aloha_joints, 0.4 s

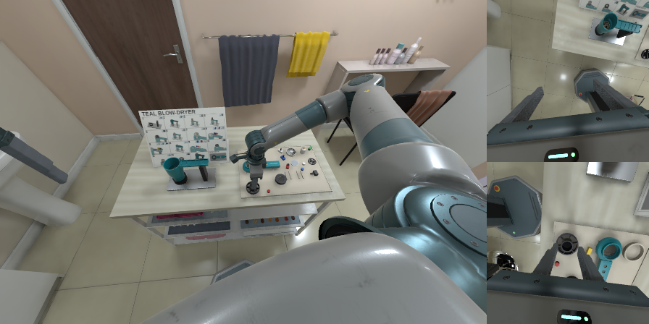R joints 83 46 -117 120 -112 66 10, 471 -235 913, 0 0 -100, 94 -33 0, 50. L joints -26 131 33 123 121 -72 48, 463 328 1275, 0 0 -100, 0 -100 0, 128. Torso joints 858. Base. Head -24 52. Camera 124 -31 1576, 56 -25 -79, -40 -91 0
[-0.450, 2.279, 0.576, 2.146, 2.119, -1.251, 0.846, 1.00, 1.454, 0.803, -2.037, 2.101, -1.952, 1.150, 0.166, 0.39, 0.858, 0.000, 0.000, 0.000, -0.416, 0.905]

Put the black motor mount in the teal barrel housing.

[-0.450, 2.279, 0.576, 2.146, 2.119, -1.251, 0.846, 1.00, 1.452, 0.808, -2.038, 2.104, -1.955, 1.150, 0.165, 0.39, 0.858, 0.000, 0.000, 0.000, -0.415, 0.905]
